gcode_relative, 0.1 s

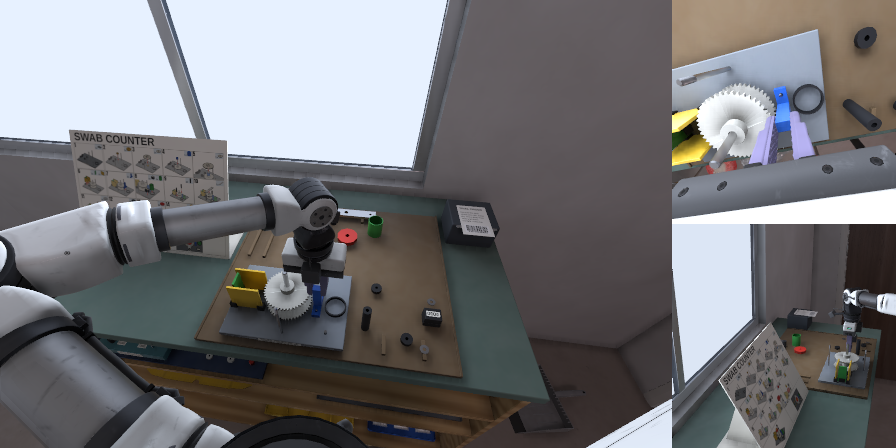R 584 -109 88, -1 1 -100, -47 -88 -1, 17. Base. Head -20 43. Camera 248 -28 596, 68 -25 -69, -34 -94 0

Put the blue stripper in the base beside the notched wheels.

G91 G1 X-0.4 Y0.1 Z-0.4 A0.0 B0.0 C0.0 S0.5
